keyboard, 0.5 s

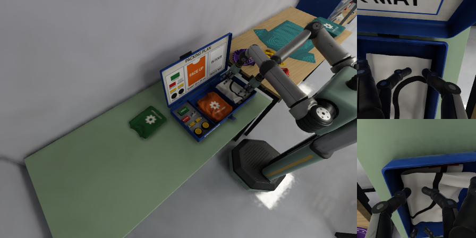R 600 992 892, -14 99 9, -76 -5 -65, 21, tips 0 -20 145, 23 102 129, 0 19 147, -23 102 129. L 472 989 1038, -16 98 10, 76 6 65, 21, tips 0 20 145, 23 -99 132, 0 -18 147, -23 -100 131. Base. Camera 1053, 2 85 52, 100 -3 0

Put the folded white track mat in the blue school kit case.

R> a3 r26 s5 z5 thumb 0 -2 0 middle 0 3 0 L> a2 r26 s6 z5 thumb 0 2 0 middle 0 -2 -1
